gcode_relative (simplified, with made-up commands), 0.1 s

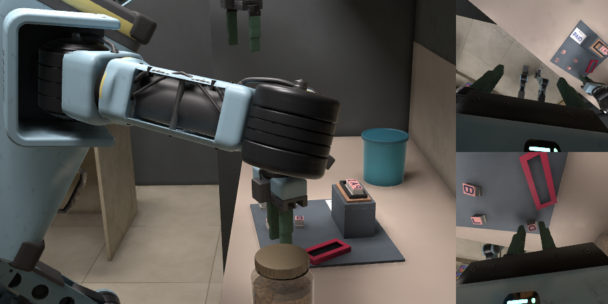R 392 -248 44, 1 -1 -100, 3 -100 1, 28. L 486 111 335, 0 0 -100, 0 -100 0, 110. Base. Camera -14 -1075 509, 34 89 -32, 93 -37 -4

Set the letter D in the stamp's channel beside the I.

T1 G91 G1 X0.0 Y0.5 Z-4.4
